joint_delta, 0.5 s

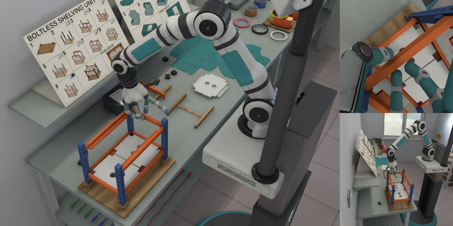R joints -16 28 105 0 62 -74, 501 127 243, -26 -7 -96, -1 100 -7, 25, tips 0 -20 147, 109 -35 132, 12 16 147, -12 16 147, -110 -36 132. Torso joints 824. Base. Camera -273 1051 1417, 41 -59 -70, -82 -57 1

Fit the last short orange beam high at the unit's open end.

R527439544498479593497t500502499i504498497m498499500r501499500l496499496 B500500500
